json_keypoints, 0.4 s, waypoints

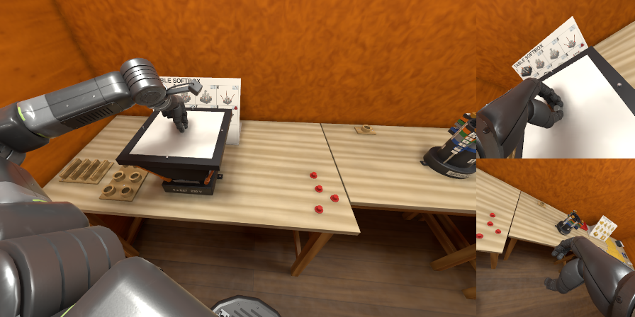R 414 -317 1141, 0 0 -100, 100 0 0, 50, tips 15 14 125, 24 79 125, 6 79 125, -10 40 66, -21 39 60. L 413 455 1047, 5 1 -100, -83 -56 -4, 6, tips 15 -34 124, 24 -53 126, 6 -57 125, -10 -43 56, -22 -42 51. Base. Head 30 43. Camera 78 42 1395, 60 37 -71, 50 -86 -2
{"right": {"points": [414.1, -317.4, 1261.4, 379.4, -317.0, 1141.4, 449.4, -317.0, 1141.5], "thumb": [14.6, 14.3, 124.6], "index": [23.6, 79.2, 125.4], "middle": [6.4, 79.3, 125.1], "ring": [-9.5, 40.2, 65.9], "little": [-21.3, 38.7, 59.6]}, "left": {"points": [407.3, 454.2, 1167.0, 402.3, 448.2, 1046.5, 423.5, 462.5, 1047.7], "thumb": [15.2, -34.3, 124.2], "index": [24.2, -53.2, 125.7], "middle": [5.5, -56.5, 125.4], "ring": [-9.8, -43.1, 56.1], "little": [-21.8, -42.0, 51.0]}, "base": [0.0, 0.0, 0.000], "head": [0.530, 0.758]}

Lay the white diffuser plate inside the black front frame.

{"right": {"points": [414.2, -317.3, 1261.4, 379.3, -316.9, 1141.4, 449.6, -317.0, 1141.5], "thumb": [14.6, 14.6, 124.6], "index": [23.5, 79.4, 125.4], "middle": [6.4, 79.4, 125.0], "ring": [-9.6, 40.2, 65.9], "little": [-21.1, 38.7, 59.6]}, "left": {"points": [407.1, 454.4, 1165.4, 399.6, 446.7, 1044.8, 425.6, 464.2, 1046.2], "thumb": [15.3, -30.8, 124.5], "index": [24.5, -55.7, 125.8], "middle": [5.5, -59.6, 125.7], "ring": [-9.9, -43.3, 56.1], "little": [-21.5, -42.1, 50.9]}, "base": [0.0, 0.1, 0.000]}
